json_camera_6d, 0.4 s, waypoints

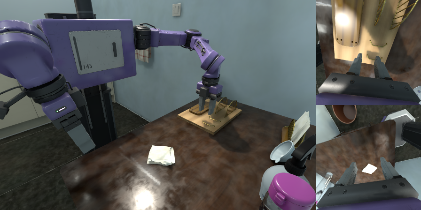R -182 77 385, 21 80 57, -60 -35 72, 69. L 217 21 719, 2 89 45, 68 32 -66, 37. Base. Camera 419, -1 -89 -45
{"right": {"position": [-0.182, 0.077, 0.385], "rotation": [-0.769, 0.492, -0.409, -0.604, -0.350, 0.716], "gripper": 0.069}, "left": {"position": [0.217, 0.021, 0.719], "rotation": [0.729, -0.321, 0.604, 0.684, 0.320, -0.655], "gripper": 0.037}, "base": [0.000, 0.000, 0.000]}

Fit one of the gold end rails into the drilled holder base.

{"right": {"position": [-0.182, 0.078, 0.384], "rotation": [-0.767, 0.493, -0.410, -0.607, -0.351, 0.713], "gripper": 0.069}, "left": {"position": [0.217, 0.022, 0.718], "rotation": [0.730, -0.322, 0.603, 0.683, 0.323, -0.655], "gripper": 0.029}, "base": [0.000, 0.000, 0.000]}
